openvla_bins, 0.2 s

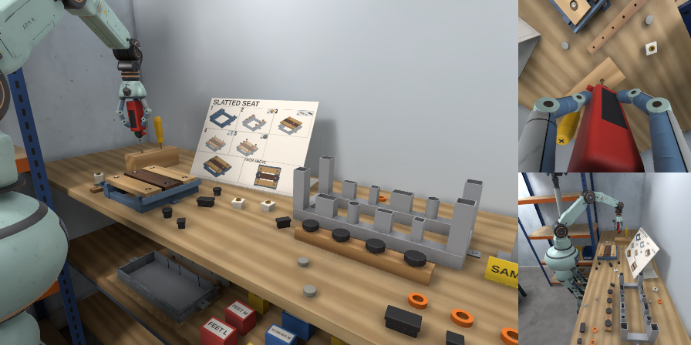R -449 -183 1156, 1 96 30, -94 -9 33, 43, tips 0 -29 145, 25 14 146, -26 14 146. Base. Camera 354, -2 -95 -30

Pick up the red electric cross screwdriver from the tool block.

127 108 121 128 128 128 50 128 128 128 128 128 128 128 128 128 128 128 128
